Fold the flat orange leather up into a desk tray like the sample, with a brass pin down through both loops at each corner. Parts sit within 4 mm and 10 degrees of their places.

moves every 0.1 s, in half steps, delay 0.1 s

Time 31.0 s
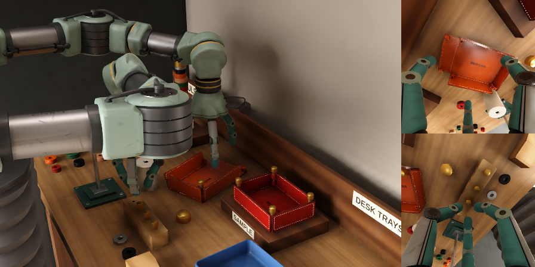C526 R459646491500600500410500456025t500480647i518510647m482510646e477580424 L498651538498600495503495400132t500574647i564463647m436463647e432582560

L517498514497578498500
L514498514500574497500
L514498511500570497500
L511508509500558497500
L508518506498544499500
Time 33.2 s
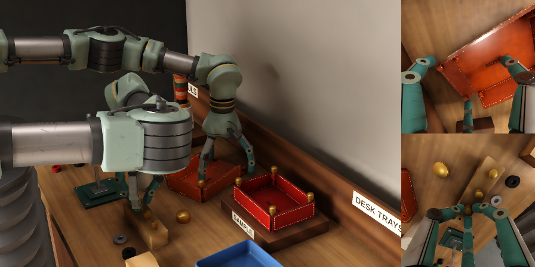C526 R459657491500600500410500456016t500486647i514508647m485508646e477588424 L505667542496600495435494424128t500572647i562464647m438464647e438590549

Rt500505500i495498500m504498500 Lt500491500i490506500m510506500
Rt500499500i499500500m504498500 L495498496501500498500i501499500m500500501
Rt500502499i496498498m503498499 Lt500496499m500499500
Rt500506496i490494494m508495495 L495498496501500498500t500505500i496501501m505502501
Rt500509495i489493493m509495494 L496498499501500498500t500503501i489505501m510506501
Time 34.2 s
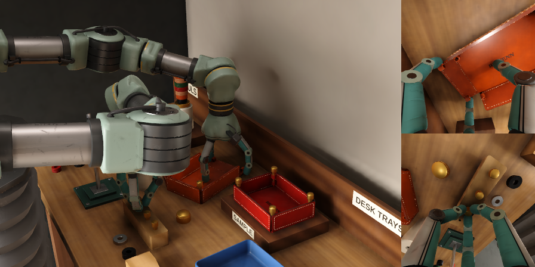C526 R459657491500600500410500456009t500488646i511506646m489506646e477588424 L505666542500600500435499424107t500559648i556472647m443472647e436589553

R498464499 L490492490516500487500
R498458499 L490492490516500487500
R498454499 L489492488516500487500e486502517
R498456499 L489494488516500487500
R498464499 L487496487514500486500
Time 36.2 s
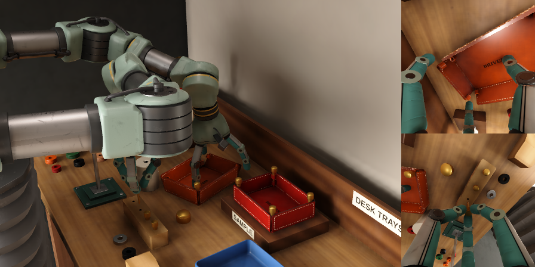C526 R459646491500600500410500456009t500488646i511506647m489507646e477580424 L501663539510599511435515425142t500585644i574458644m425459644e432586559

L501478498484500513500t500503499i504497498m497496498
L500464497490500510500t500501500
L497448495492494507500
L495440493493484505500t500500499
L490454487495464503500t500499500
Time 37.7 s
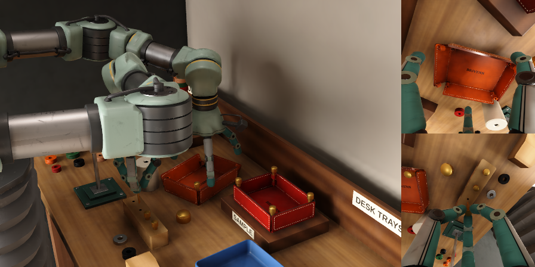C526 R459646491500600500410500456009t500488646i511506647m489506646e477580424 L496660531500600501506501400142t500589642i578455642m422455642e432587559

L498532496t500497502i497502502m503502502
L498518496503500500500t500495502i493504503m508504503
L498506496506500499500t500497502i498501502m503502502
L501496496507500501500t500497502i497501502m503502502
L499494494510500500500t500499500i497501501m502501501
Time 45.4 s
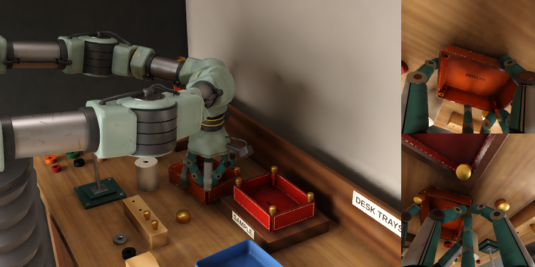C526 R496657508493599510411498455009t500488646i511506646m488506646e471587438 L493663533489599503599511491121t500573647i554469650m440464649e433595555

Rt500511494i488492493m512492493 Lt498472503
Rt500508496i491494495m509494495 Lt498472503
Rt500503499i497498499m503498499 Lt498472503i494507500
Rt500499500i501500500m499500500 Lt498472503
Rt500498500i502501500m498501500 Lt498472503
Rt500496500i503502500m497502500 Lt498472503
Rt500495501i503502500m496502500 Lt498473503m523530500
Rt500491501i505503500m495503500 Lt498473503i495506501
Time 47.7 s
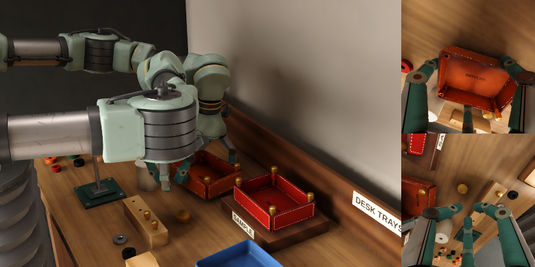C526 R469643487500600502410501456025t500479646i518510647m482510646e479578417 L493657535488599502599513494121t500573647i554469650m440464649e434591556

R441498455494502498500 L495466506500468500500t498472503
R466514473 L493478505500454500500t498472503
R484520488 L490488500500442500500t498472503
R494516495 L488494496500432500500t498472503e493524505
L486496492500426500500t498472503
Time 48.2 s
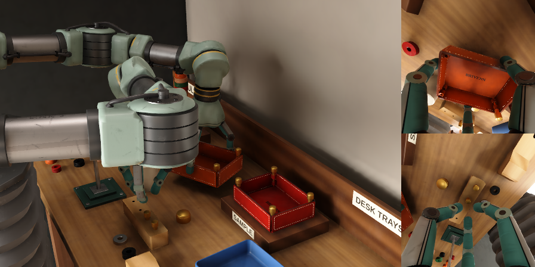C526 R464646482500600500410500457025t500480646i518510647m482510646e480579414 L492654536487599498596513527121t500573647i554469650m440464649e432591558

L488496490500422500500t498472503
L488494490500422500500t498472503
L490494490500422500500t498472503
L490496487500422500500t498472503
L493498487500420500500t498472503
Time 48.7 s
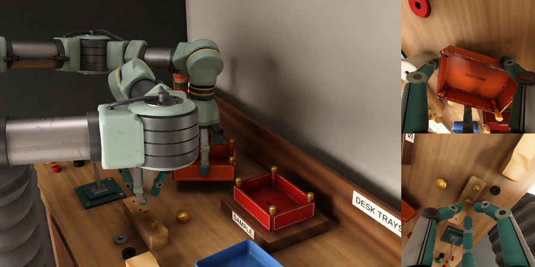C526 R463646482500600500410500457025t500480646i518510647m482510646e480580414 L490654534490599491565513575121t500573647i554469650m440464649e428596561

L493498487500420500500t498472503
L496496486500420500500t498472503
L496496486500422500500t498472503e492522501
L497496485500426500500t498472503e492516501
L498498483500432500500t498472503e496506502
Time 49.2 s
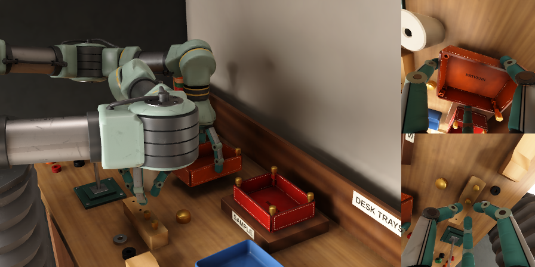C526 R463646482500600500410500457025t500480646i518510647m482510646e480580414 L489654531497599488511513599121t500573647i554469650m440464649e425602562

L497504482500444497500t498472503
L497516482501454498500t498472503
L495526483500468500500t498472503e499522492
L498534483500480500500t498472503e500516490
L496538486500490500500t498472503
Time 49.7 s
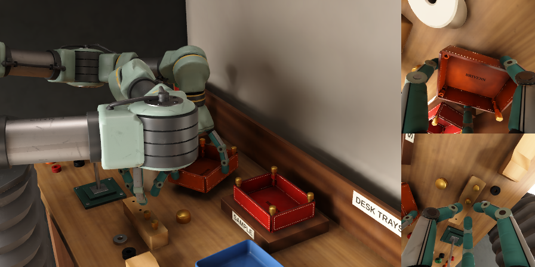C526 R463646482500600500410500457025t500480646i518510647m482510646e480580415 L489658528501599487479513597121t500573647i554469650m440464649e424605562

L496534489t498472503
L498522493t498472503
Lt498472503
Lt498472503
L497504498t498472503
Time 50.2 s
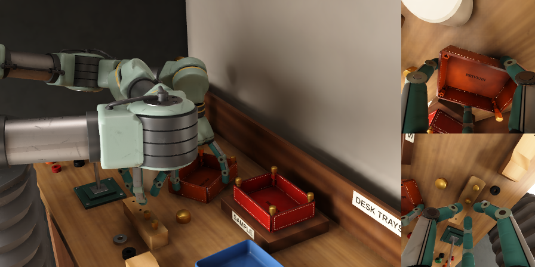C526 R463646482500600500410500457025t500480646i518510647m482510646e480580415 L489663527501599488477512597121t500573647i554469650m440464649e424607561

Lt498472503
R500500500 Lt498472503
R498508499 Lt498472503
R498518499 Lt498472503
R500530497 Lt498472503
R501538498 Lt498472503
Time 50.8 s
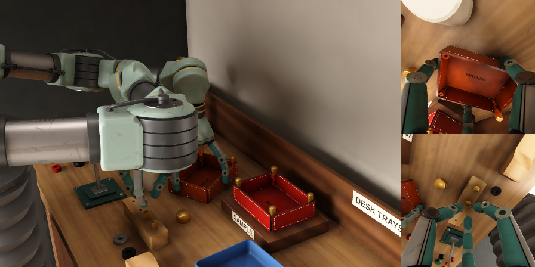C526 R463649482500600500410500457025t500480646i518510647m482510646e479582415 L489663527501599489477511597121t500573647i554469650m440464649e424607561

R500538500 Lt498472503
R498532499t500504500i496498500m503498500 Lt498472503
R498526499t500505500m504498500 Lt498472503
R498520499i496498500 Lt498472503
R498512499t500505500i495497500m504498500 Lt498472503
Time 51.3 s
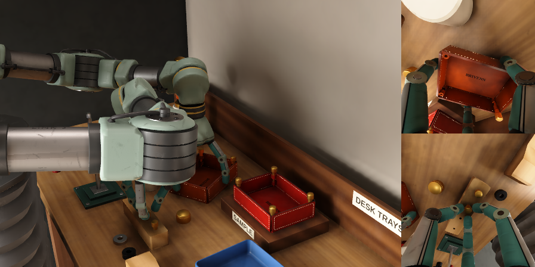C526 R464656482500600500410500457017t500484646i514508647m485508646e479587415 L489663527501599489477511597121t500573647i554469650m440464649e424607561

Rt500505500m504498500 Lt498472503
Rt500505500i496497500m504498500 Lt498472503
Rt500499500i499500500m504498500 Lt498472503
Rt500506497i492495495m507496496 Lt498472503
Rt500512493i484491489m515491490 Lt498472503
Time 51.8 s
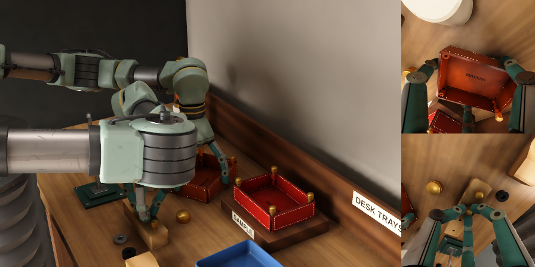C526 R464657482500600500410500457011t500486647i512507647m488507647e479587415 L489663527501599489477511597121t500573647i554469650m440464649e424607561

Rt500513493i484491490 Lt498472503
Rt500512494 Lt498472503
Lt498472503
R498496499 Lt498472503
R498488499 Lt498472503
R498478499 Lt498472503
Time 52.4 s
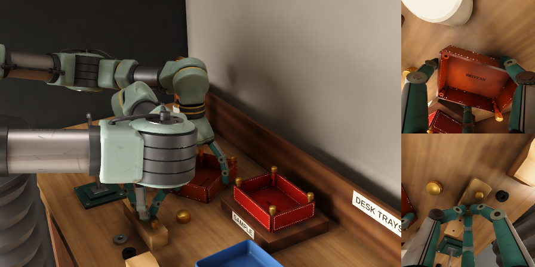C526 R464657482500600500410500457008t500488646i511506646m489506646e479587415 L489663527501599489477511597121t500573647i554469650m440464649e424607561

R498464499 Lt498472503
R498458499 Lt498472503
R500454497 Lt498472503
R500458497 Lt498472503
R498464499 Lt498472503
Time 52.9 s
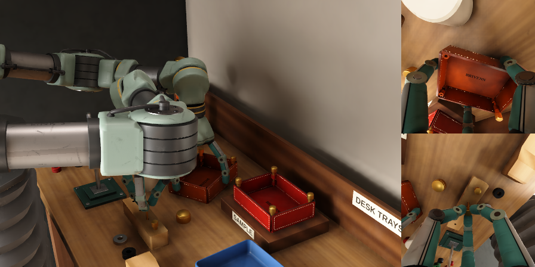C526 R464650482500600500410500457008t500488646i511506646m489506646e479581415 L489663527501599489477511597121t500573647i554469650m440464649e424607561

R498474499 Lt498472503
R498484499 Lt498472503
Lt498472503
Lt498472503
Lt498472503
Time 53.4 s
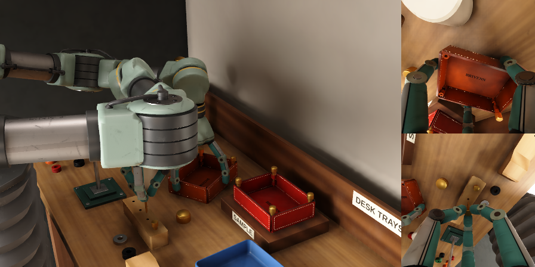C526 R464645482500600500410500457008t500488646i511506646m489506646e480579415 L489663527501599489477511597121t500573647i554469650m440464649e424607561

Lt498472503
R498496499 Lt498472503
R498486499 Lt498472503
R502476501i486492492 Lt498472503
R514470511499496502500 Lt498472503
R532472528499492502500 Lt498472503
R552480550499488502500 Lt498472503
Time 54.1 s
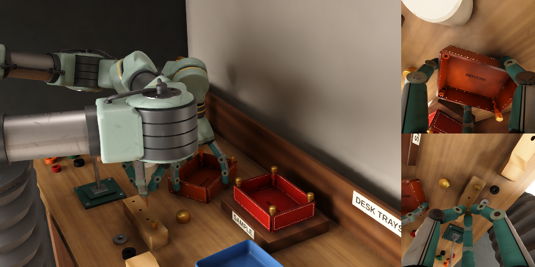C526 R466642484500600499410499456008t500488646i511506646m489506646e479576416 L489663527501599489477511597121t500573647i554469650m440464649e424607561

R568488565499484502500 Lt498472503
R581494575500480503500 Lt498472503i494506501
R587494577499480504500 Lt498472503
R584494575500480503500t500512494i485491491m514490491 Lt498472503
R574496567499482502500t500514493i483490490m516489489 Lt498472503
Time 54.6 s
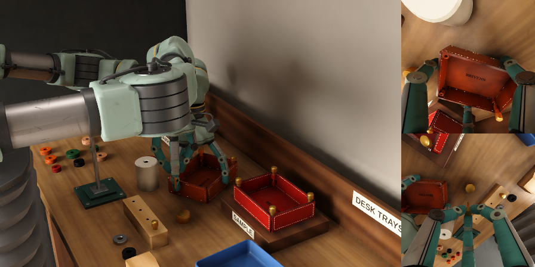C526 R483640500497600498417496444008t500488646i511506646m489506646e475573432 L489663527501599489477511597121t500573647i554469650m440464649e424607561

R555512549500486500500t500515491i481489487m518488487 Lt498472503
R536526532500492500500t500516491i480488487m519488486 Lt498472503
R518532512 Lt498472503
R507528503501498498500 Lt498472503
Lt498472503
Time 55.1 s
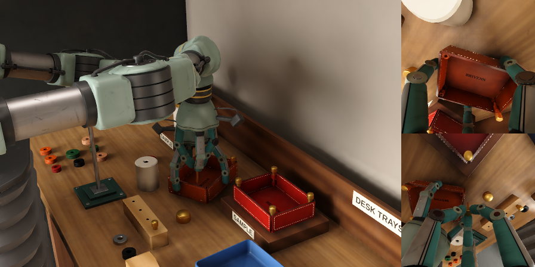C526 R491645507496600497421495439008t500488646i510506646m489506646e470576442 L489663527501599489477511597121t500573647i554469650m440464649e424607561

Lt498472503
Lt498472503
Lt498472503
R498498496 Lt498472503
R500498497 Lt498472503
R506498502 Lt498472503
R515500507 Lt498472503
R522502510 Lt498472503
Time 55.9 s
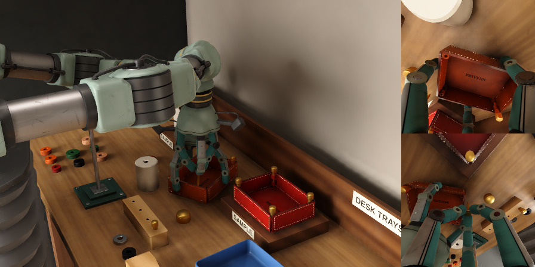C526 R492646508497600498421496438008t500488646i510506646m489506646e470577444 L489663527501599489477511597121t500573647i554469650m440464649e424607561

R524504509502500501500 Lt498472503
R515506507 Lt498472503
R507508501 Lt498472503
R501510498 Lt498472503
R498510496 Lt498472503
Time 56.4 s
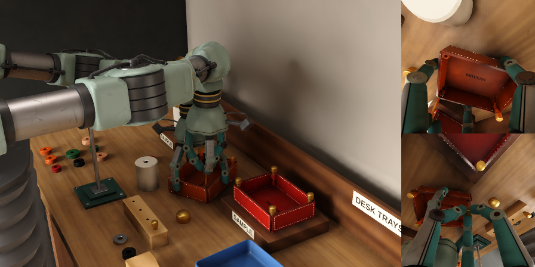C526 R496648510496600498422496438008t500488646i510506646m489506646e467579448 L489663527501599488477512597121t500573647i554469650m440464649e424607561

R497510498 Lt498472503
R497508498 Lt498472503
Lt498472503
R498500496 Lt498472503
Lt498472503
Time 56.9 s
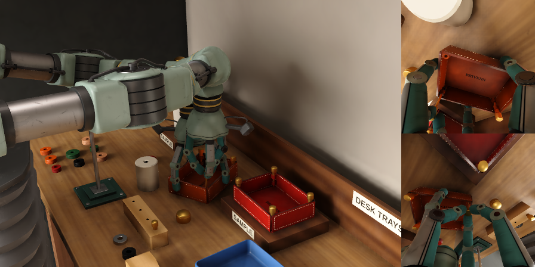C526 R496650510496600498421496438008t500488646i510506646m489506646e467580448 L489663527501599488477512597121t500573647i554469650m440464649e424607561

Lt498472503
Lt498472503
Lt498472503
Lt498472503
Lt498472503
R497498495 Lt498472503
Lt498472503
Lt498472503
Lt498472503
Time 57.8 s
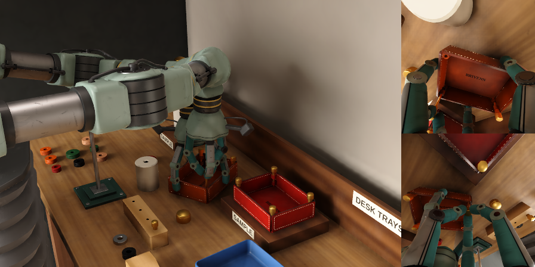C526 R496650510496600498421496438008t500488646i510506646m489506646e467580448 L489663527501599488477512597121t500573647i554469650m440464649e424607561

Lt498472503
Lt498472503
R497500498 Lt498472503
R495506496502500501500 Lt498472503
R495514496 Lt498472503
R497518495503500502500 Lt498472503
R497520495 Lt498472503
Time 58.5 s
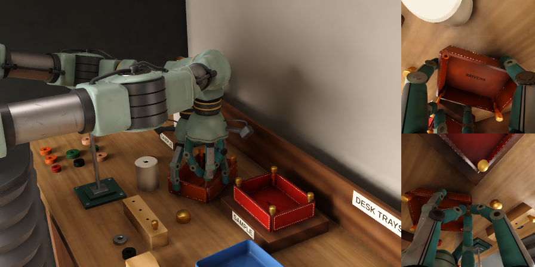C526 R495652510495600499422496438008t500488646i510506646m489506646e467582448 L489663527501599488477512597121t500573647i554469650m440464649e424607561

R497518495504500501500 Lt498472503
R497518495504500501500 Lt498472503
R497518495504500501500 Lt498472503
R497514495 Lt498472503
Lt498472503
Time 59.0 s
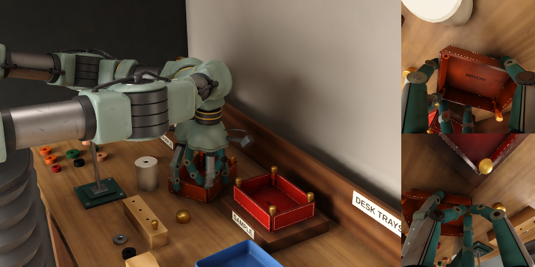C526 R495657509494600502422497438008t500488646i510505646m489506646e468585446 L489663527501599489477511597121t500573647i554469650m440464649e424607561

Lt498472503
Lt498472503
Rt500516491i482488488m519488487 Lt498472503
Lt498472503
R497504498t500508496i490494495m510494494 Lt498472503
Rt500501500i499500500m501500500 Lt498472503
Rt500498500i501501500m499501500 Lt498472503
Rt500497500i502501500m498501500 Lt498472503
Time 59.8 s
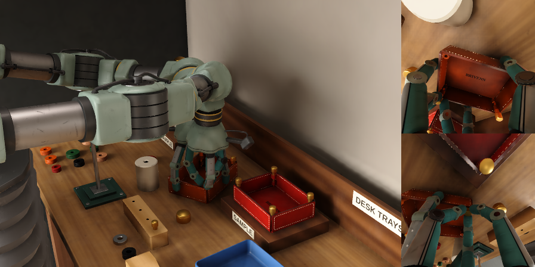C526 R495657510494600502422497438010t500487646i511507647m488507646e468585446 L489663527501599489477511597121t500573647i554469650m439464649e424607561

Rt500496500i503501500m497501500 Lt498472503
Rt500493501i505503500m495502500 Lt498472503i494507501
Rt500491502i506503500m495503500 Lt498472503
Rt500490502i504503500m497502500 Lt498472503
R498500496t500489503 Lt498472503
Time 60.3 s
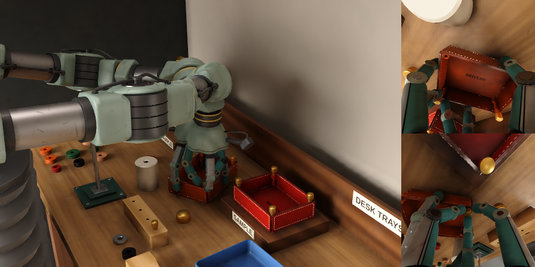C526 R495657510494600502422497438020t500485644i517509646m483509646e468585446 L489663527501599489477511597121t500573647i554469650m440464649e424607561

Rt500490503 Lt498472503
R498492496t500490503 Lt498472503
R498480496t500491503 Lt498472503
R491466485500508500500t500493503 Lt498472503
R478456470500520500500t500501501 Lt498472503
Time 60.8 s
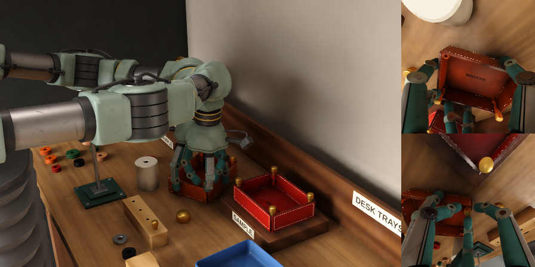C526 R495655509494600502422497438029t500474647i518510646m483510646e469583445 L489663527501599488477512597121t500573647i554469650m440464649e424607561

R460456445498536499500t500506499e541482420 L497504498t499486503i497503501m514513503
R445462425497552498500 Lt500501500i499500500m500501500
R432468409495562496500t500504499 Lt500502500i501499500m499500500
R425470399495570496500 Lt500502500i502499500m497500500
R420468395496574499500 Lt500502500i504498501m497499501
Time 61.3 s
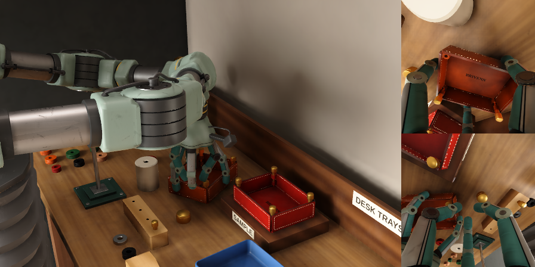C526 R484647494498600501404498472025t500479647i518510646m483510646e478580423 L489663526501599488477512597126t500577647i555468650m437462648e423607561

R420468395497574498500 L496498499500500500500t500508499i509495499m492496498
R425474402497570498500 Li511494498m490495496
R437488419497558498500 L497494498503500500500i510494497m491496496
R454504443497542500500 L498494499t500500501i508495497m496499498
R474518469 Lt500498501m501501501
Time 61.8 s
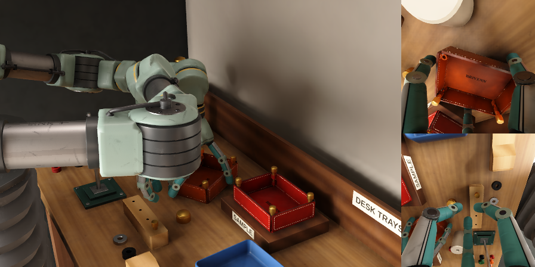C526 R469643475500600501402500519025t500479647i518510646m483510646e480581405 L489663526501599489477511597142t500585646i568461648m427457645e423607562

R488522486499510502500 L497492500502500501500
L497480500504500501500i502499499
L498464499
L497444498507500501500
L495432503507500501500
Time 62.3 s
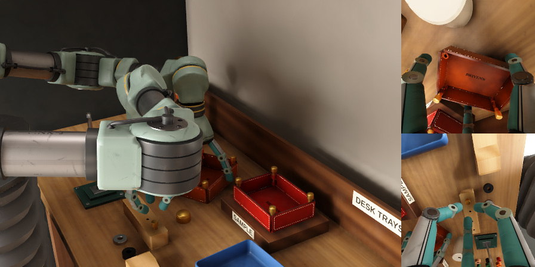C526 R468646473500600500403500524025t500479647i518510646m483510646e480583404 L489660527501600491477509597142t500582647i571459647m429459647e425604562

L487428520507500501500
R498498499 L478436544507500501500
L468450569
L459464583504500501500
L455470592
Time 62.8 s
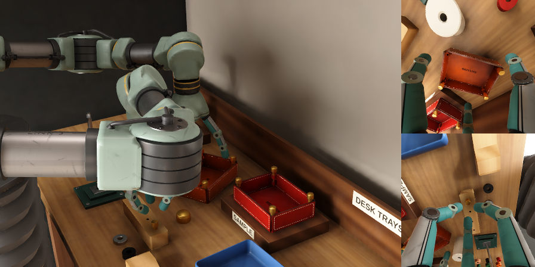C526 R468646473500600500403500523025t500479647i518510646m483510646e480583404 L485647535501600496477504597142t500582647i571459647m429459647e420595570

L455472592504500501500
L456472593
L456472593504500501500
L457472592
L460472586
